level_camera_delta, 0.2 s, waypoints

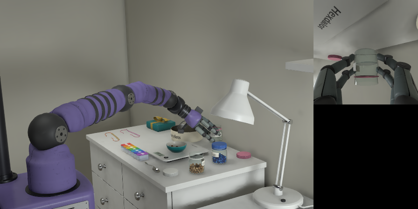R 226 551 1888, 76 64 -2, 3 0 100, 48, tips 19 -31 146, 18 33 146, -18 33 146, -18 -32 146. Camera 1426, -1 21 98, 100 4 0

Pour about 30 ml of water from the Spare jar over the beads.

R500479502500500500485t500513497i500481495m500480495r500518495
